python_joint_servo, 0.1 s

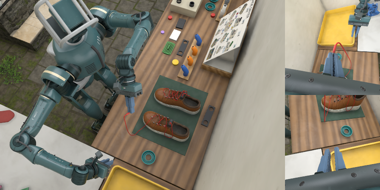R joints 104 89 -103 92 -56 77 -95, 421 -432 205, 22 55 -81, 97 -1 26, 12. L joints 117 -4 -79 73 -85 64 -15, 454 -222 449, 38 -61 -70, -88 1 -48, 2. Torso joints 396. Base. Camera 676 -530 1392, -20 38 -90, 90 43 -2
right.servo_j([1.813, 1.555, -1.795, 1.599, -0.984, 1.338, -1.660])
right.gripper.move(0.012)
left.servo_j([2.044, -0.073, -1.386, 1.273, -1.487, 1.111, -0.264])
left.gripper.move(0.002)
torso.move(0.396)
base.move(0.000, 0.000, 0.000)

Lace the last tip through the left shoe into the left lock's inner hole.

right.servo_j([1.813, 1.554, -1.795, 1.600, -0.985, 1.336, -1.658])
left.servo_j([1.957, -0.061, -1.443, 1.343, -1.516, 1.066, -0.204])
left.gripper.move(0.000)
